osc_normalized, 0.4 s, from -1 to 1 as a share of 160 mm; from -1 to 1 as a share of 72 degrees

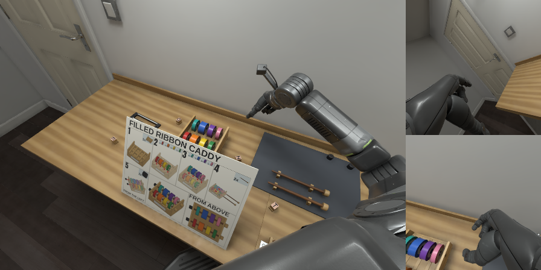R 484 -380 190, 26 42 -87, 62 -76 -18, 30, tips 15 15 124, 15 77 125, 7 44 74, -10 40 66, -22 39 60. L 439 499 335, 57 0 -82, -82 0 -57, 72, tips 15 12 123, 15 -105 124, 6 -44 74, -10 -40 66, -22 -39 60. Base. Head -20 50. Camera 63 -26 669, 60 -22 -77, -34 -94 0

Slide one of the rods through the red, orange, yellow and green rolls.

[-0.358, -0.459, 0.152, 0.026, 0.007, 0.046, 0.51, 0.002, -0.009, 0.000, 0.005, -0.001, 0.000, 0.000, 0.000, 0.000, 0.000, 0.000, 0.000, 0.000, 0.000, 0.000, -0.004, -0.004, 0.003, 0.000, 0.000, 0.000, -0.49, 0.000, 0.000, 0.000, 0.000, 0.000, 0.000, 0.000, 0.000, 0.000, 0.000, 0.000, 0.000, 0.000, 0.000, 0.000, 0.000, 0.000, 0.000, 0.000, 0.000]
